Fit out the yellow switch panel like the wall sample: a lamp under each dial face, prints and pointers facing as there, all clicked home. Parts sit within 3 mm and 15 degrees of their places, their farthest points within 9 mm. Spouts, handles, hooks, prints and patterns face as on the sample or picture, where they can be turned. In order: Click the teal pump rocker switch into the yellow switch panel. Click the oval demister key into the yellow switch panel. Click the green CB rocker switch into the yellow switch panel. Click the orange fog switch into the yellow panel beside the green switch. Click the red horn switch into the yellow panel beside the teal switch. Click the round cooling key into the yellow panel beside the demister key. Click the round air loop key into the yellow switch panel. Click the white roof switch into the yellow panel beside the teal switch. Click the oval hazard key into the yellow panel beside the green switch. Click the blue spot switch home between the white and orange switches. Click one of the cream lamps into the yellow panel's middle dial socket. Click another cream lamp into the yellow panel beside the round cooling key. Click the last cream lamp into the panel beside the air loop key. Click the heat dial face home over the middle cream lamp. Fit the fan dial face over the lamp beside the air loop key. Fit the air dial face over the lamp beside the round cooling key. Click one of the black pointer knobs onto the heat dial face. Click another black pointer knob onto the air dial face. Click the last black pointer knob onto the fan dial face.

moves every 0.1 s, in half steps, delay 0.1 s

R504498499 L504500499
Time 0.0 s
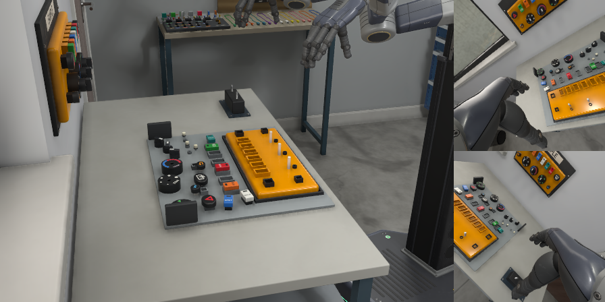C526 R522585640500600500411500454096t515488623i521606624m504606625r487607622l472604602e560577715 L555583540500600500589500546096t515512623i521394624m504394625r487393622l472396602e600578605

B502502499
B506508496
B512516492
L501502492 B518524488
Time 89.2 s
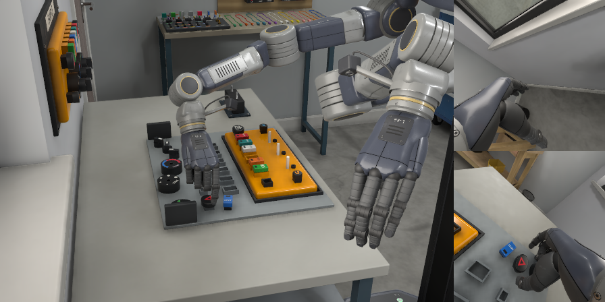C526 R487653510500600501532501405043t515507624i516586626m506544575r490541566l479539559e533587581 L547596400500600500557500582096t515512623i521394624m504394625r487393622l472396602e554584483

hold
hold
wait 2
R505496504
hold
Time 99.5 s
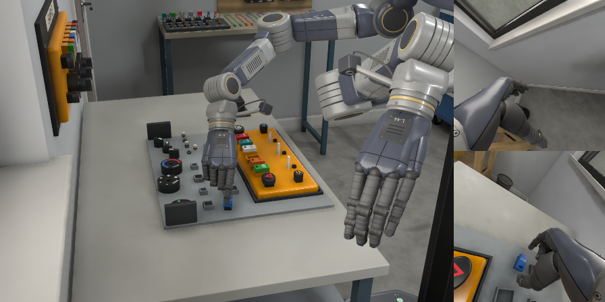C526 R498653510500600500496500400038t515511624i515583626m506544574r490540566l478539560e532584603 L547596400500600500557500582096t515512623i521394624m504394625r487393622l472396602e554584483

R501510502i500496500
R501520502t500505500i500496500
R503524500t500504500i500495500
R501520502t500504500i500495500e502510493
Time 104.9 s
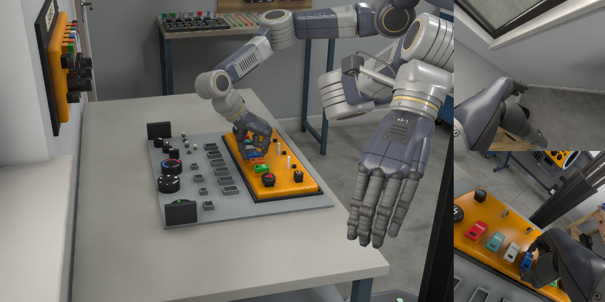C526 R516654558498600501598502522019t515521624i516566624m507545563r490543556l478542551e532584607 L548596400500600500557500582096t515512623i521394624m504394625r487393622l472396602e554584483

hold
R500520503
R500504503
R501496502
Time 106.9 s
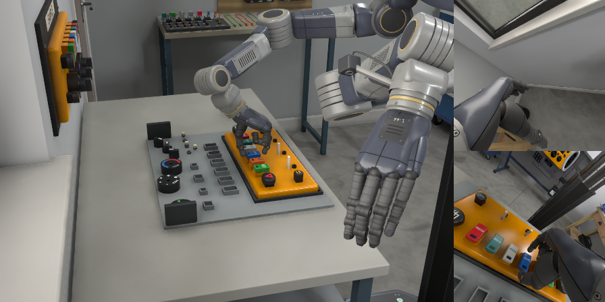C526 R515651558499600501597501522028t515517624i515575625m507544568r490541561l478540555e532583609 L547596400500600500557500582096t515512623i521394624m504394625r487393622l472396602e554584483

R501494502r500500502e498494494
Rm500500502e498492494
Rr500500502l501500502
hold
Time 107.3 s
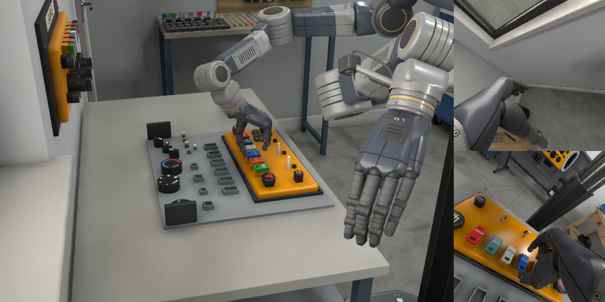C526 R515649558499600500597501522028t515517624i515575625m506544573r490541564l478540557e532581609 L547596400500600500557500582096t515512623i521394624m504394625r487393622l472396602e554584483

R501498502t500504500i500496500r500500502l501499502
R496488505500506500500t500505500i500495500
R488476511500518500500
R471480521498538501500t500503500i500497500
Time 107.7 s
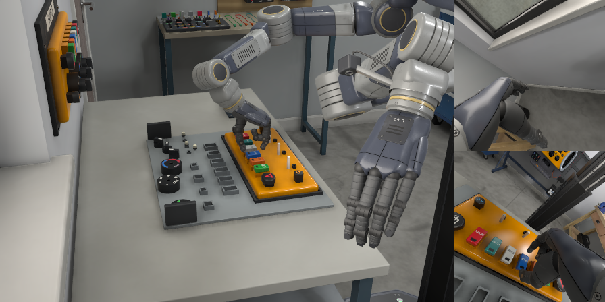C526 R514647559499600501598501519022t515521624i515572625m506544574r490541566l479539559e532580609 L547596400500600500557500582096t515512623i521394624m504394625r487393622l472396602e554584483

R456488532498556501500t501510498i501490498m500500498r500500498l500501498
R447496539499568498500t500502500i500497500m500499500r500499500l500501500e508504531
R444498541499574498500t499499500i499503500m500500501l500500501e509502533
R442498543498576501500t499496501i499505501r500500501
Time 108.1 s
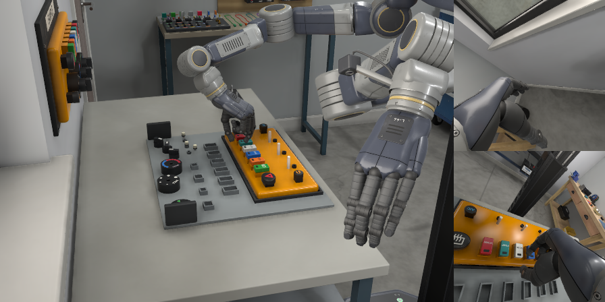C526 R504645566499600500597501474013t515526624i516566625m507543573r490540566l479540559e534581616 L547596400500600500557500582096t515512623i521394624m504394625r487393622l472396602e554584483

R442498543498574501500
R444500541500574500500
R442500540500574500500e514502529
R442502540498574501500
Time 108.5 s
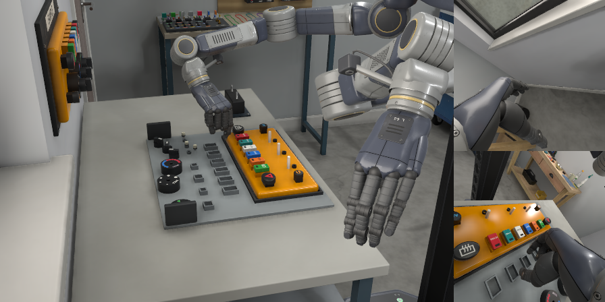C526 R490645575500600501566500425019t515523624i515570626m507544574r490540566l478539560e537583625 L547596400500600500557500582096t515512623i521394624m504394625r487393622l472396602e554584483

R444504541498574501500
R448520538500568500500
R455536533500560500500e513520515
R471538521498538501500e506514505
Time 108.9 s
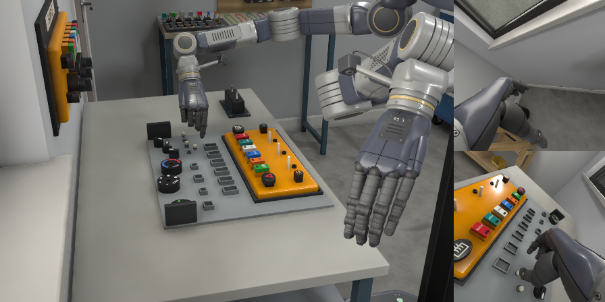C526 R478648584501600500517500402019t515523624i515570626m507544574r490540566l478539560e541585632 L547596400500600500557500582096t515512623i521394624m504394625r487393622l472396602e554584483

R489532508500516503500e503516498
R498518501501506502500
hold
hold
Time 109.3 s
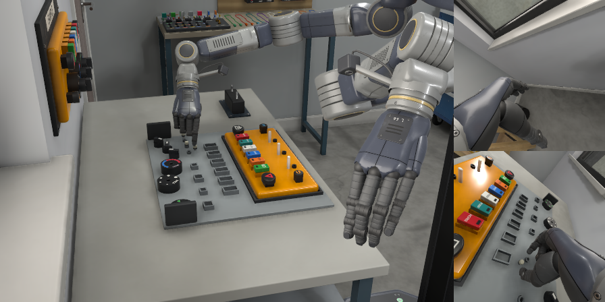C526 R474654586500600500504500400019t515523624i515570626m507544574r490540566l478539560e542588633 L547596400500600500557500582096t515512623i521394624m504394625r487393622l472396602e554584483

hold
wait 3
R503498498
hold
hold
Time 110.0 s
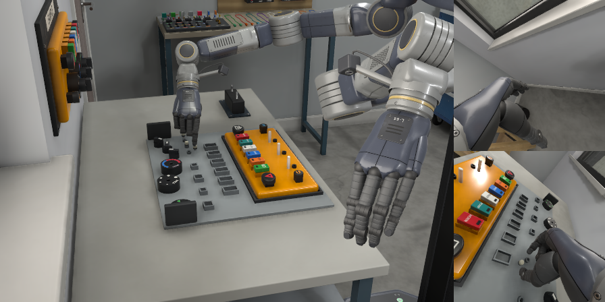C526 R475654586500600500504500400019t515523624i515570626m507544574r490540566l478539560e542588633 L547596400500600500557500582096t515512623i521394624m504394625r487393622l472396602e554584483

hold
R503510500t500506500i500495500
R503522500
R503524500t500505500i500494500
R503520500t500504500i500494500
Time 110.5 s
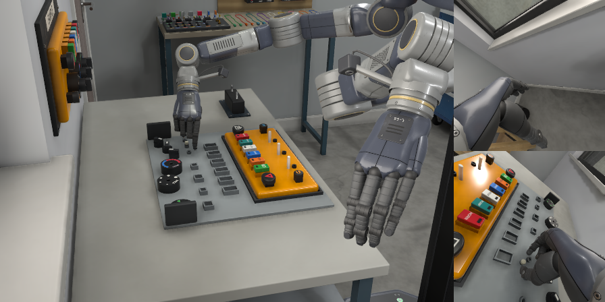C526 R475657586500600500504500400013t515527624i515567626m507544574r490540566l478539560e542590632 L547596400500600500557500582096t515512623i521394624m504394625r487393622l472396602e554584483

Rt500504500i500494500
R502502499t500504500i500494500
Rt500504500i501494500
R503498500t500504500i501494500
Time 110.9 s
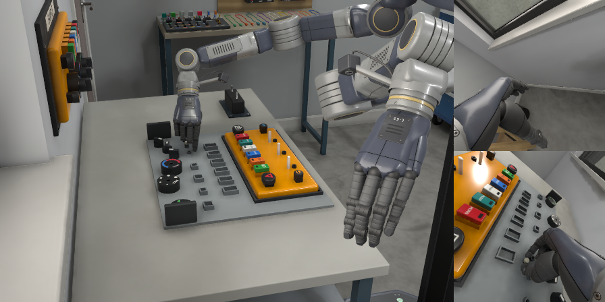C526 R474660586500600500504500400005t515532624i516560626m507544574r490540566l478539560e542591631 L547596400500600500557500582096t515512623i521394624m504394625r487393622l472396602e554584483

Rt500502500
Rt501504499i501494498m500500499r500500499l500500499
Rt501508497i501491496m500500497r500500497l501500498
R503496500t501512496i502489495l501500497
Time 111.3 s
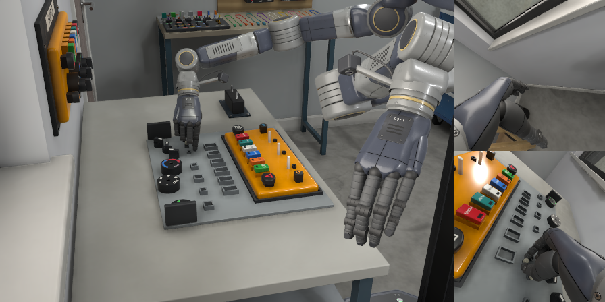C526 R475660586500600500504500400002t515533625i516556626m507544574r490540566l478539560e542591631 L547596400500600500557500582096t515512623i521394624m504394625r487393622l472396602e554584483

R503484500m500500497r500500497
R503464500t501512496i502489496m500500497r500500497l501500497
R504436499t501508498i501492498m500500497r500500497e497466512
R510418497t501505499i500495499m500500497r500500497l500500498e504456522
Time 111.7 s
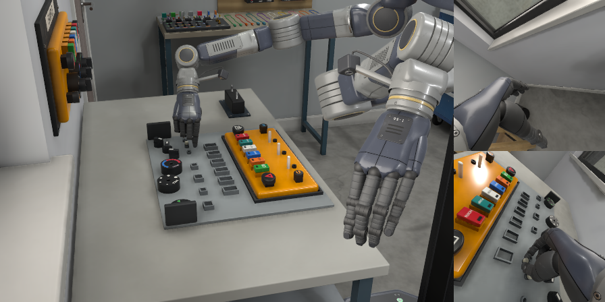C526 R474656586500600500504500400000t515535624i517555625m507544570r490540562l479539556e542590632 L547596400500600500557500582096t515512623i521394624m504394625r487393622l472396602e554584483

R539424489m500500497r500501498l500501498e521466542
R573442478l500501499e538476559
R593468474r500502499e546486560
R603490472t501507498i501493498e545496551
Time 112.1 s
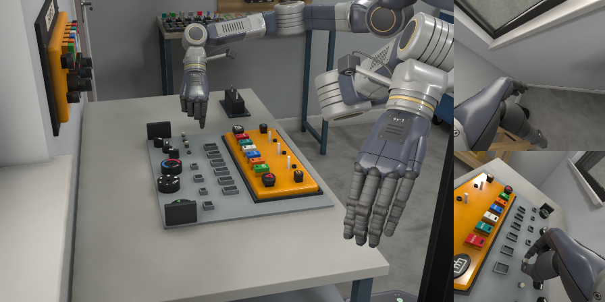C526 R483640583500600500504500400001t515534624i516556626m507544567r490541559l479540554e547582642 L547596400500600500557500582096t515512623i521394624m504394625r487393622l472396602e554584483

R606500469t501506498i501495498e546498546
R605500468t501507498i501493498e544496540
R605498468t501508498i501492497m500500499r500500499l500501499e538492532
R606498469t501509498i501491497m500501498r500501498e538496529
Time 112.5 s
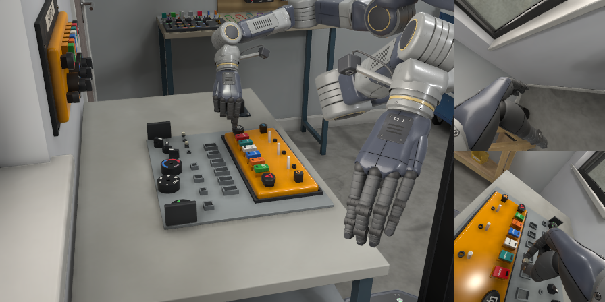C526 R505639577499600500504500400001t515534624i516556626m507544566r490542559l479540554e558580654 L547596400500600500557500582096t515512623i521394624m504394625r487393622l472396602e554584483

R606500469t501508498i501492497m500501498l500501498e536496526
R602502470t501509497i501492497m500500498e530492520
R584522476t501508498i501493498e519498513
R561542482t501507498i501494498
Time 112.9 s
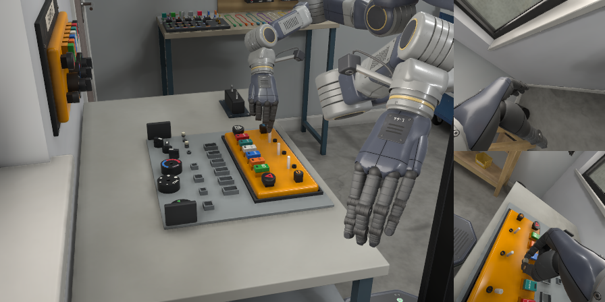C526 R528640570499600500504500400001t515534624i516555626m507545564r490543557l478541552e567578660 L547596400500600500557500582096t515512623i521394624m504394625r487393622l472396602e554584483

R533544491t501505498i501495498m500500501r500500501l500500501
R510536497m500500502r500499501
R503520500l501499502
Rm500500502r500499501
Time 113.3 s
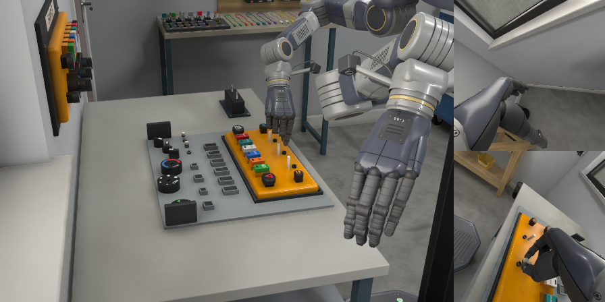C526 R536649568500600500504500400001t515534624i516556626m507545565r490542558l478541552e568582660 L547596400500600500557500582096t515512623i521394624m504394625r487393622l472396602e554584483

hold
Rt501505499
R500500500
R500508500497500500500
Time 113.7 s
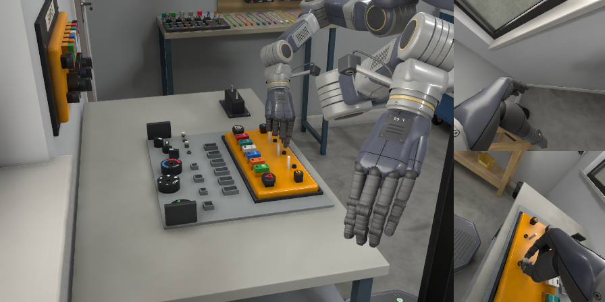C526 R536649568500600500504500400001t515534624i516556625m507545567r490541559l479540554e568582660 L547596400500600500557500582096t515512623i521394624m504394625r487393622l472396602e554584483

R500516500493500498500
R500516500
R500510500
R500508500
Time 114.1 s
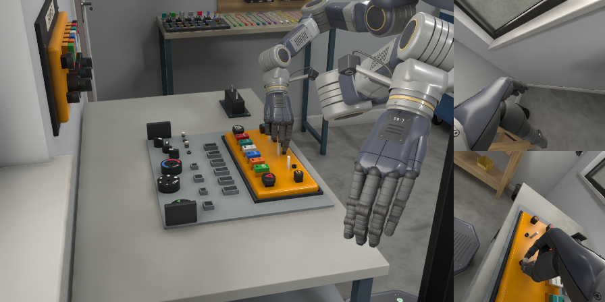C526 R536652568501600497504497400001t515534624i516556625m507545567r490541559l479540554e570586660 L547596400500600500557500582096t515512623i521394624m504394625r487393622l472396602e554584483

R503508500
R503504500
hold
hold
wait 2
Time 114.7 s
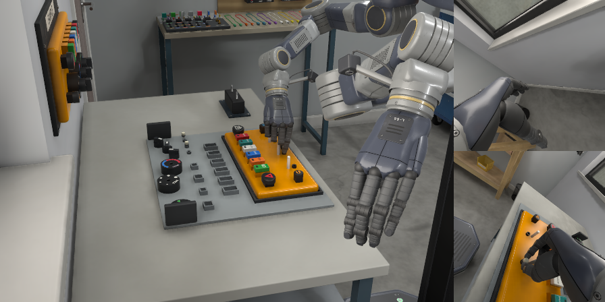C526 R536654568501600497504497400001t515534624i516556625m507545567r490541559l479540554e570587660 L547596400500600500557500582096t515512623i521394624m504394625r487393622l472396602e554584483

R501502502
Re496496498
hold
Rt501507498i501493498
Rt501509498i501492498m500500498r499501499l500501499
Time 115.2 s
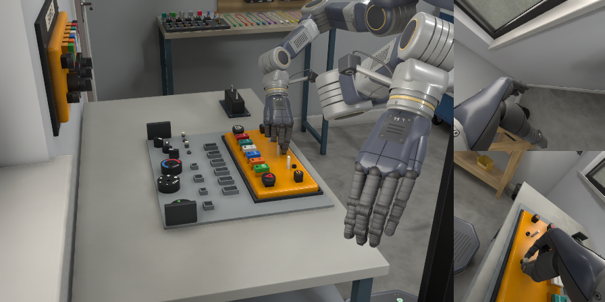C526 R536654568501600497504497400001t515534624i516556625m507545567r490541559l479540554e569586660 L547596400500600500557500582096t515512623i521394624m504394625r487393622l472396602e554584483

Rt501507498i501493498
Rt500502499i500498499m499500500r500500499l501500500
R503500500t500499500i500501500m500500501r501499501l500499501
Rt500497500i500502500
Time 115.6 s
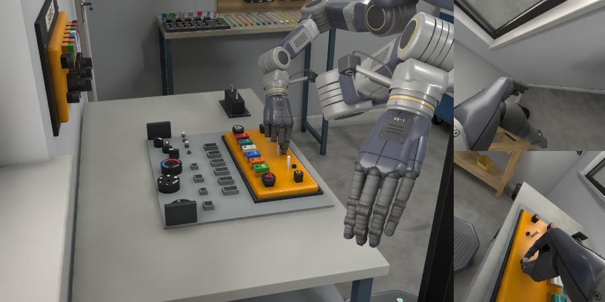C526 R536654568501600497504497400001t515534624i516556626m506545565r490542558l479541553e569586660 L547596400500600500557500582096t515512623i521394624m504394625r487393622l472396602e554584483

R503498500t500496500i500503500
R503490500i500503500
R502480499t500499500
R502480499504498502500t500501500i499503500m500500502r500500502l501500502
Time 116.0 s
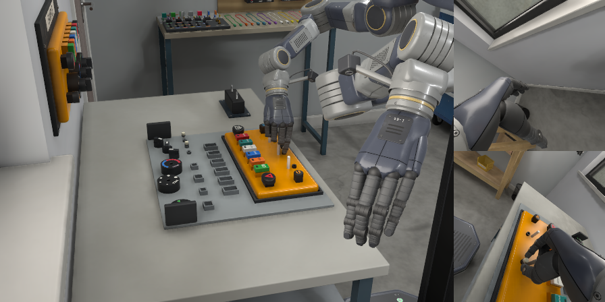C526 R536653568501600497504497400007t515530624i516559626m507545566r491541559l478540554e570586660 L547596400500600500557500582096t515512623i521394624m504394625r487393622l472396602e554584483

R502484499507498502500m500501503l501498503
Rm499499506r499500502l501498503
Ri500501500r499500502l500499502
Rm500499504l500500502
